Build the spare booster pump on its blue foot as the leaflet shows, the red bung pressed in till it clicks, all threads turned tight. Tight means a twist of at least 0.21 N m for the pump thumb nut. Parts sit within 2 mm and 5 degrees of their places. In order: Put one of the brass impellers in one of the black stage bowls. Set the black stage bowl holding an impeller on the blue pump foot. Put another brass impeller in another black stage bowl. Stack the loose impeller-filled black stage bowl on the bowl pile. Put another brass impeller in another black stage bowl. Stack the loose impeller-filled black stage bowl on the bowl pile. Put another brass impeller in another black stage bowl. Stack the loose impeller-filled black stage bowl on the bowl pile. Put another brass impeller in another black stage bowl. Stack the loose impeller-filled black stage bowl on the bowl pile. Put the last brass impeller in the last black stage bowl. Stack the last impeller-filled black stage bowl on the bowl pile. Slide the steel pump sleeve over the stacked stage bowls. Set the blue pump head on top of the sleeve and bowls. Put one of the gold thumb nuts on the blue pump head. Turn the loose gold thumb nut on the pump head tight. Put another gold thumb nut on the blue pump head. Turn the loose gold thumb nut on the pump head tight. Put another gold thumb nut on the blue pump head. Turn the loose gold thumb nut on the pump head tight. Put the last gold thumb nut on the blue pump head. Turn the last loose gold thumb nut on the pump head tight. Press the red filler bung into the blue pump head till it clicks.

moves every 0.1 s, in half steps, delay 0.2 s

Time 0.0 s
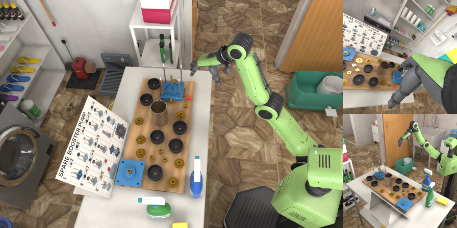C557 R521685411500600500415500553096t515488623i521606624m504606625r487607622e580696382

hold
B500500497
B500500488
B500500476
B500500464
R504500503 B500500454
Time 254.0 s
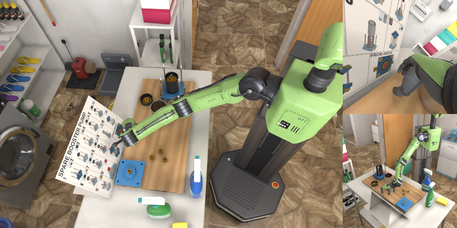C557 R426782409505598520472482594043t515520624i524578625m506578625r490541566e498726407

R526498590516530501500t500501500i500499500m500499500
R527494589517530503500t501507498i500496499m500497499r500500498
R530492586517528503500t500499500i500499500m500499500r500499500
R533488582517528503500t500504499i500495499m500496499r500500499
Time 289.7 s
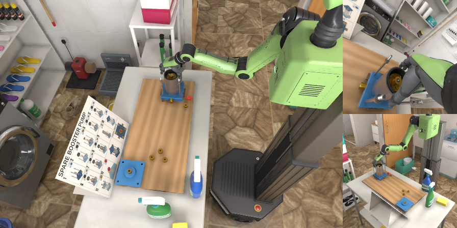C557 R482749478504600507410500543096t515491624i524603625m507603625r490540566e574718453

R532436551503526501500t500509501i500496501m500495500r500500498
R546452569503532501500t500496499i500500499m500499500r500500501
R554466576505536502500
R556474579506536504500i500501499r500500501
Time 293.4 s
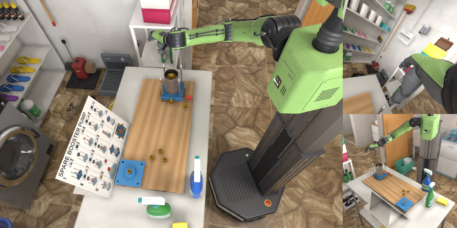C557 R464708483477594527446465576090t515495624i524600625m507599625r490540566e553689484

B500500584
B500500584
B500500582
B500500580
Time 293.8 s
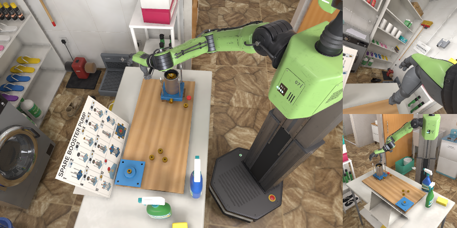C557 R444708444471594520429465561090t515495624i524600625m507599625r490540566e530689467

B500500577
B500500573
B500500568
B500500563
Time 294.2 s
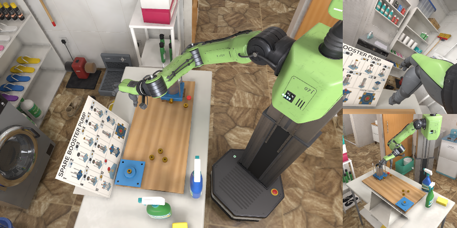C557 R434708402467594513416465542090t515495624i524600625m507599625r490540566e513689446

B500500557
B500500551
B500500544
R501500502 B500500536
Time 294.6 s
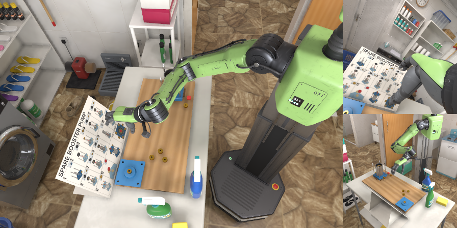C557 R434708368465594506410465525090t515495624i524600625m507599625r490540566e502689426

B500500528
B500500521
B500500513
R499500503
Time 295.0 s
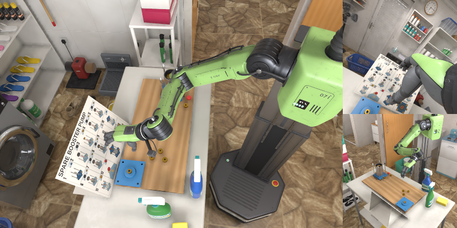C557 R436708349464593502408464515090t515495624i524600625m507599625r490540566e498689414

hold
hold
hold
hold
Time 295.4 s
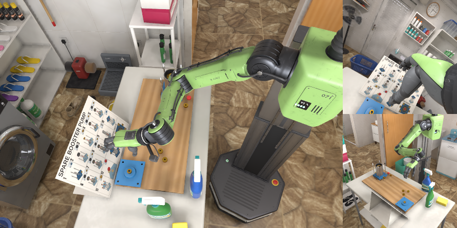C557 R437708345464593502407464513090t515495624i524600625m507599625r490540566e497689412

hold
hold
hold
hold
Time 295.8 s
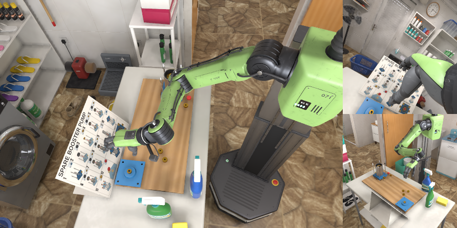C557 R437708346464593502407464513090t515495624i524600625m507599625r490540566e497689412

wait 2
R500502500
R500508500e500508500
R500516500e500518500
R500526500e500528500
R500534500e500536500
R502542499e500540500
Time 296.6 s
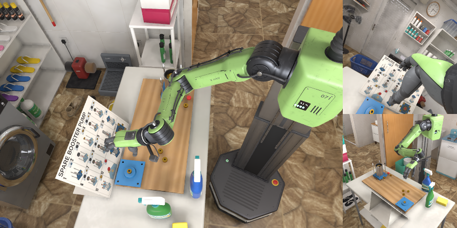C557 R437710346464593502407464513090t515495624i524600625m507599625r490540566e498691412

R502548499e503544501
R502552499e503546501
R500550500e501546502
R500548500e500546500
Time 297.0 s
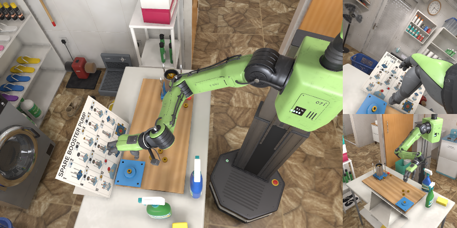C557 R437719346464593501407465513090t515495624i524600625m507599625r490540566e498699412

R499544498e500544500
R501544497e499544498
R502546499e500546500
R502548499e500546500
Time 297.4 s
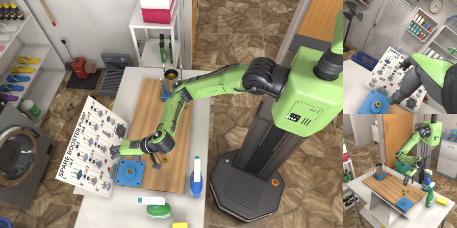C557 R437730346465593501407465513090t515495624i524600625m507599625r490540566e498709412

R500546500e500544500
R499546498e500544500
R501544497e500544500
R502544499e500544500
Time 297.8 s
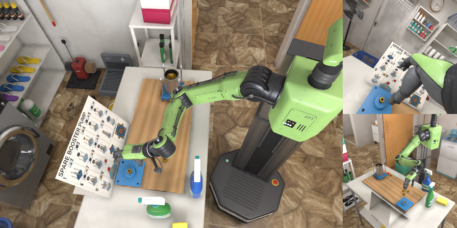C557 R437740346465594501407465513090t515495624i524600625m507599625r490540566e498719412

R502544499e500544500
R500544500e500544500
R500546500e500546500
R500546500e500544500
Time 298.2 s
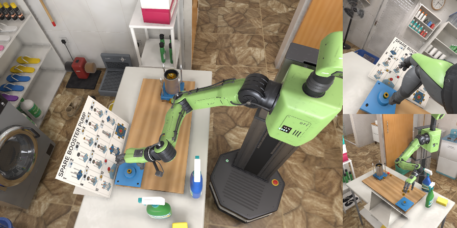C557 R437751346464593501407465513090t515495624i524600625m507599625r490540566e498732412

R502546499e500546500
R501546497e500546500
R501546497e500546500
R500544500e500544500
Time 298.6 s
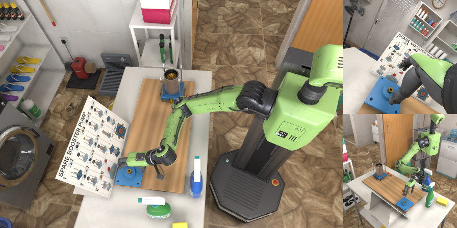C557 R437760346464593501407465513090t515495624i524600625m507599625r490540566e498739412

R500544500e500544500
R500542500e499544498
R502536499e498542496
R502526499e499532498
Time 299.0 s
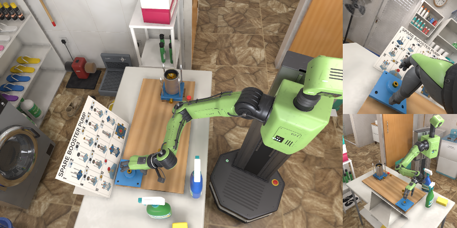C557 R437770346464593501407465513090t515495624i524600625m507599625r490540566e498749412

R500516500e499520498
Re500508500
R500502500
hold
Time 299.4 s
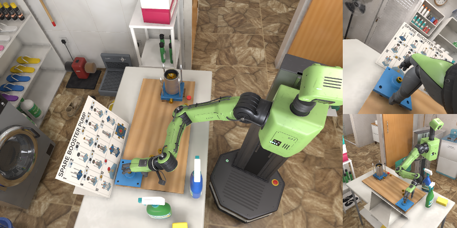C557 R437776345464593502407464513090t515495624i524600625m507599625r490540566e498756412

hold
hold
R499502507500504500500
R497502513500506500500
R495500516500508500500
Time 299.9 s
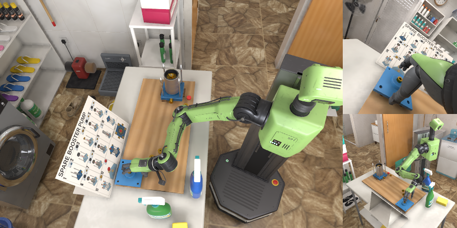C557 R437776346464593502407464513090t515495624i524600625m507599625r490540566e498756412

R495500516500508500500
R496500511500506500500
R498500505500504500500
hold
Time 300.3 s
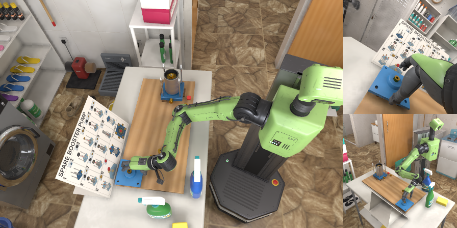C557 R436776349464593504408464518090t515495624i524600625m507599625r490540566e497755413

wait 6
R500502500
hold
hold
hold
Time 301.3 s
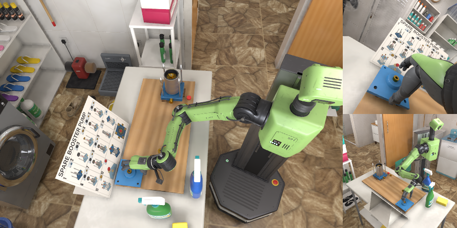C557 R436776349464593504409464519090t515495624i524600625m507599625r490540566e497755413

R501516502500496500500
R501534502500492500500
R500538504500490500500
R501534502500490500500
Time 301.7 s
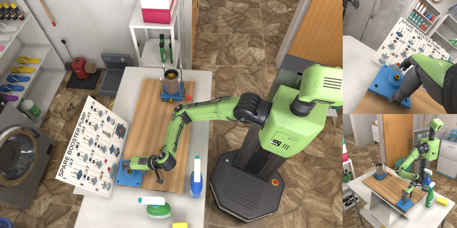C557 R436779349464593503408464517090t515495624i524600625m507599625r490540566e497755414

R501524502500492500500
R500514500
R499510503500498500500
Rt501507500i500491500m500491500
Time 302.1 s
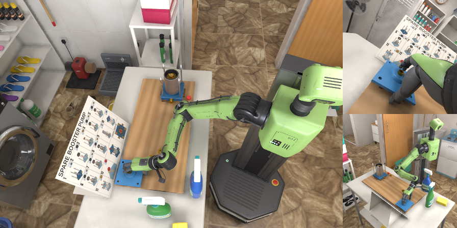C557 R436784350464593501407464512089t514496624i524600625m507599625r490540566e499755417

Rt502511500i500487500m500488500
Rt503511500i500488500m500498500
Rt504503501i500501500m499500500
Rt505511502i500500501m500497500r500500498
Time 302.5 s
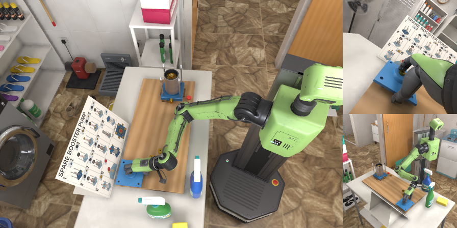C557 R437784348465594500407465511076t511500624i524589625m507593625r490540566e499756416

Rt505523501i499493501m500490500r500500497
R489506514t506530499i499488500m500487499r500500497
Rr500500497
Rt506530498i499488500m500485499r500500497
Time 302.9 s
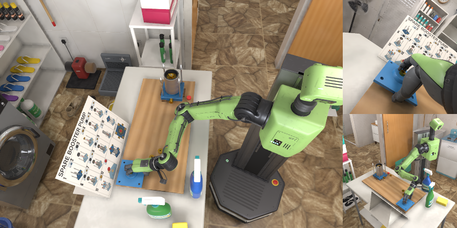C557 R438785348466594500407466511073t510502624i524588626m506593625r490540564e500757416

Rt505531497r500500497
Rr500500497
Ri499488499r500501497
hold
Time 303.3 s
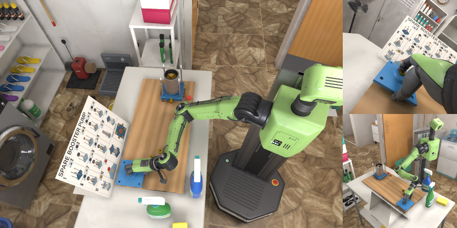C557 R437785348465594500407465510072t511503624i524587626m506592625r490540560e499756417

R493502508
R496494502500504500500t502531497m500485498r500501498
R499484498500506500500
R502470495500508500500
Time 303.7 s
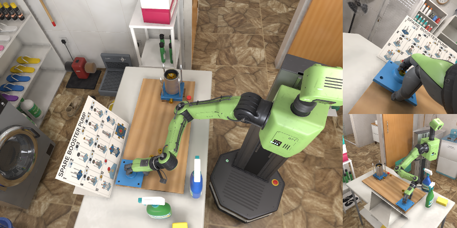C557 R437785349464593500407465511071t513504624i525586626m506593626r490541558e499756417

R504464494t501530497i498492500m500483498r500501499
R504472496501504502500
R503484501
R501488502
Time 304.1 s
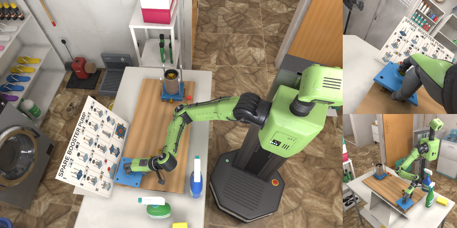C557 R437780348465594502407465515069t513505624i524583626m505593626r490543556e498756414

Rt500529497
hold
hold
hold
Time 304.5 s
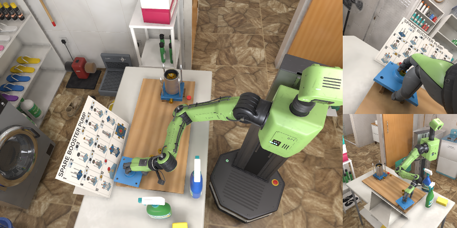C557 R437779348465594502408465516069t511505624i524583626m505594626r490543556e498756413

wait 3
R502494504t500529497m502482498
hold
hold
R503494501
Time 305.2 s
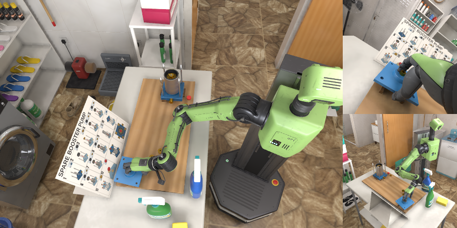C557 R437779348465594502408465516069t510505624i524583626m506594626r490543556e498756413

R503494501501500502500
R503492501
R501486502
R501478502e498482501
R503468501e501468502
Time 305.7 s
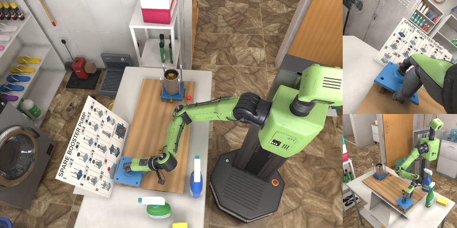C557 R437779348465594502408465516069t509505624i524583626m506594626r490543556e498756413

R503458501e501460502
R503452501t503529498e498458501
R501444502e497454499
R501444502e497452499
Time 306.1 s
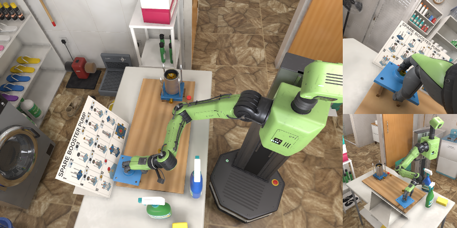C557 R437772348465594503408465516069t509505624i524583626m506594626r490543556e498749413

R502446504e498452501
R504448503e499452503
R504450503e499452503
R502448504e498452501
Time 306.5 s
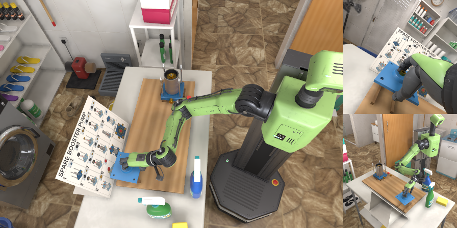C557 R437762348465593503408465516069t510505624i524583626m506594626r490543556e498741413

R502448504e498452501
R501448502e498452501
R501450502e498454501
R501450502t504529497m501482497e498454501
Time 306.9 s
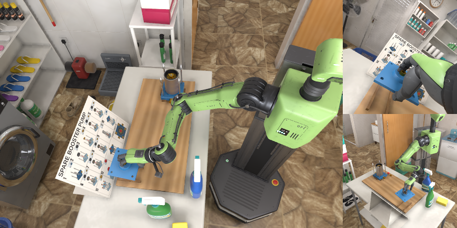C557 R437751348465593503408464516069t510505624i524583626m506594626r490543556e498728413

R504448503e498454501
R504448503e498452501
R502450504e499452503
R502448504e498452501
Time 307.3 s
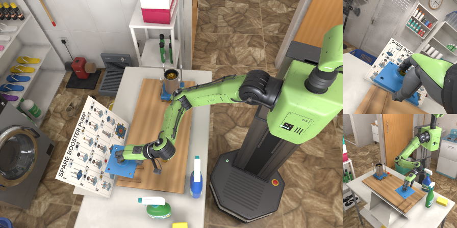C557 R437742348465593503408465516069t511505624i524583626m506594626r490543556e498721413

R501448502e498452501
R503448501e498454501
R503448501e498454501
R504448503e498454501
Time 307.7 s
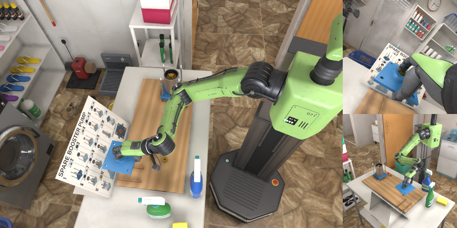C557 R437732348465593503408465516069t511505624i524584626m506594626r490543556e498711413

R502450504e498454501
R502450504e498454501
R501450502t501528497e498454501
R503454501e499454503
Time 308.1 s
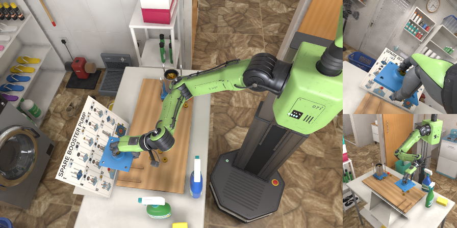C557 R437722348465593503408465516069t511505624i524584626m506594626r490543556e498701413

R503462501e502456504
R504470503e502468504
R504480503e501478502
R501488502
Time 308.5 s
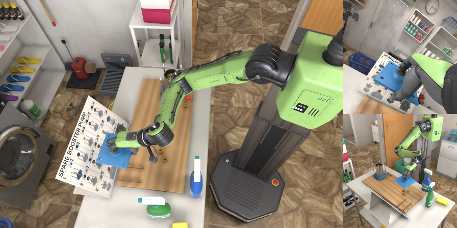C557 R437713348465594503408465516069t511505624i524583626m506594626r490543556e498690413

hold
hold
hold
hold
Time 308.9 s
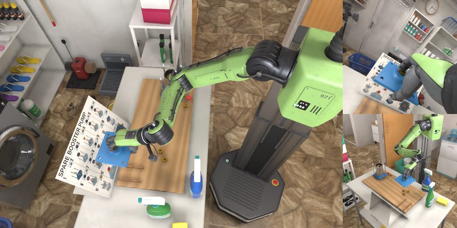C557 R437712348465594503408465516069t511505624i524583626m506594626r490543556e498689414

B500500498
B500500491
R503494501 B500500480
B500500470
R503494505 B500500461
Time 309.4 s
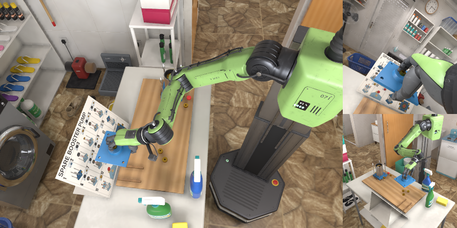C557 R436712350465594503408465517069t511505624i524583626m506594626r490543556e499689416

R503494505499502503500 B500500452
B500500444
B500500437
B500500432
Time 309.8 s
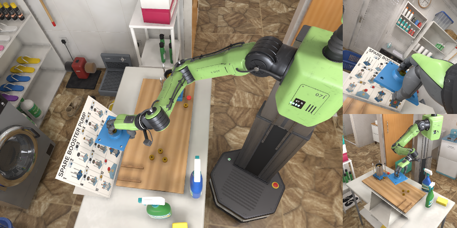C557 R433712373465593507411465529069t511505624i524583626m506594626r490543556e504689432

B500500427
R504494503 B500500423
B500500420
B500500418
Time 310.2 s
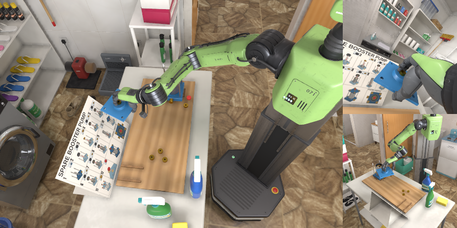C557 R435712410468594514419465547069t511505624i524583626m506594626r490543556e517689453

B500500418
B500500420
B500500422
B500500425
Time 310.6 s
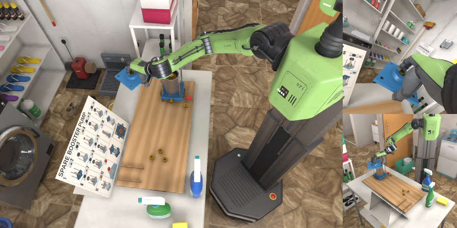C557 R445712446471593521431465563069t511505624i524583626m506594626r490543556e532689469

B500500429
B500500435
B500500442
Rt501528497i497492500m502482497 B500500449
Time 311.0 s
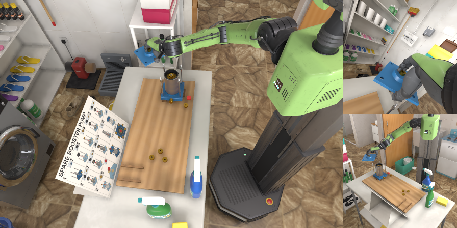C557 R466712485477593527449465578069t511505624i524583626m506594626r490543556e558689487

R501494497 B500500457
B500500467
R501494497 B500500476
B500500486
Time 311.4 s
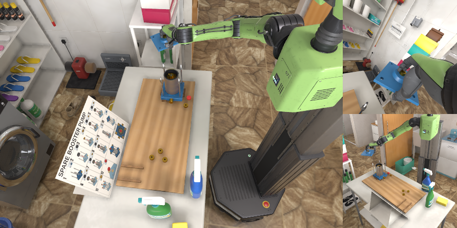C557 R480712503481593530460465585069t510505624i524583626m507594625r490543556e569689492

R500494496502500499500
hold
hold
hold
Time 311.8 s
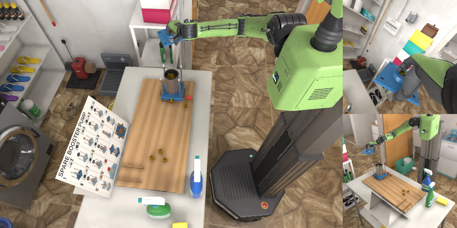C557 R486712509483594531464465586069t509505624i524583626m507594625r490543556e574689493

hold
R502496499
R501496497
hold
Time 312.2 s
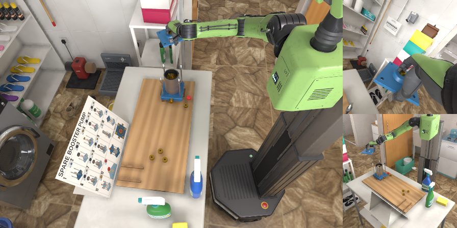C557 R486712509483594531464465586069t509505624i524583626m507594625r490543556e574690493

Rt503529497
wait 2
R504500496501498502500
R505508488502494504500
R508516480501488506500
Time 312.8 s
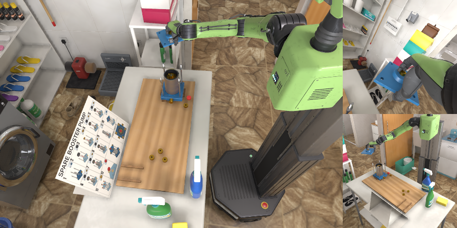C557 R486712509483594530463465586069t509505624i524583626m507594625r490543556e574690493

R511520472500484509500t504529497
R512520471500482509500
R511516474499482507500
R511516474500482504500
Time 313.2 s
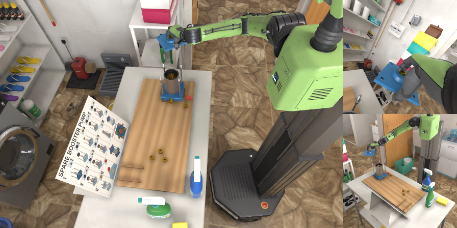C557 R487717504475593528457464583069t510505624i524583626m507594625r490543556e579689495

R513518473501478502500
R510518470501474502500
R505514466500470500500
R499508462500466500500
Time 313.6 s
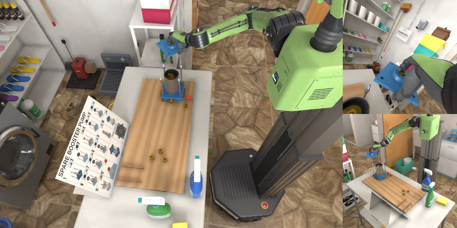C557 R489721499469592523446463575069t511505624i524583626m507594625r490543556e586683499

R494506462502464499500
R491504464502464499500
R488502463500464500500
R488502463500466500500
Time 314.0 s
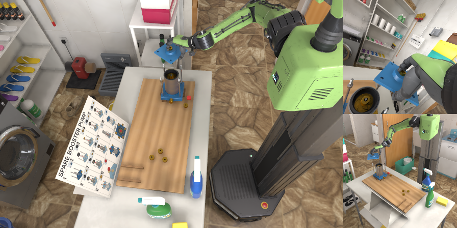C557 R488724491465592515428463559069t511505624i524583626m507594625r490543556e589675503

R489504465500466500500
R492506466500466500500
R494508467501466502500
R497512472501470502500
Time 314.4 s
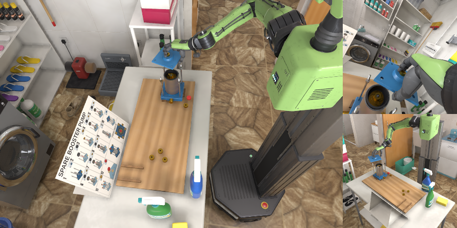C557 R486726484462593505415464539069t511505624i524583626m507594625r490543556e588670505

R500510478501476502500
R505512484500480500500
R512516487499484498500
R515522490501486497500
